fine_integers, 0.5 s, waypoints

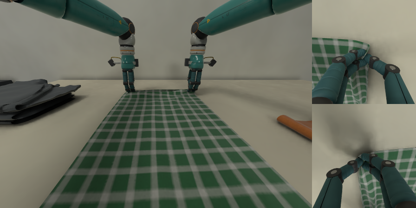R 667 -167 824, -2 1 -100, -100 -1 2, 0, tips 0 -11 145, 12 2 146, -12 2 147. L 666 118 822, -2 1 -100, 100 0 -2, 0, tips 0 9 145, 12 -4 147, -12 1 145. Base. Head 0 26. Camera 192 0 974, 90 0 -44, 0 -100 0
66677,-16725,82358,22263,-22150,-319,0,0,-1087,14512,1151,155,14633,-1152,177,14690,66628,11830,82233,-22131,-22034,162,0,0,853,14537,1151,-403,14706,-1152,114,14454,0,0,0,4,4510

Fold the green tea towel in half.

66512,-16702,84738,22219,-22273,-204,11,0,-87,14068,1151,-622,14237,-1151,-666,14291,66435,11854,84666,-22164,-22070,54,0,0,-73,14118,1152,509,14316,-1152,320,14355,-4,1,0,-2,4509
